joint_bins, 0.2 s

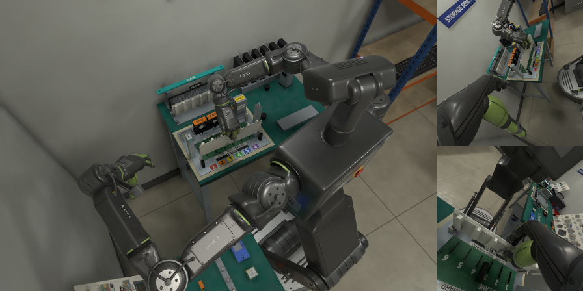R joints 86 5 -101 72 -54 85 72, 385 45 105, 2 4 -100, -98 19 -1, 7, tips 15 34 124, 23 56 126, 6 56 125, -10 43 56, -22 42 51. L joints 134 97 -115 99 -61 89 127, 346 447 271, -1 -1 -100, -49 87 -1, 96, tips 15 12 123, 21 -106 124, 4 -106 125, -13 -107 122, -28 -104 102. Torso joints 465. Base. Camera -139 502 1136, 42 -31 -85, -63 -78 -2

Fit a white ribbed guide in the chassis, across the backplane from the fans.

127 128 127 127 127 127 128 0 128 128 128 128 128 128 128 128 128 128 128 128 128 128 128 128 128 128 128 128 128 128 255 128 128 128 128 128 128 128 128 128 128 128 128 128 128 128 128 128 128 128
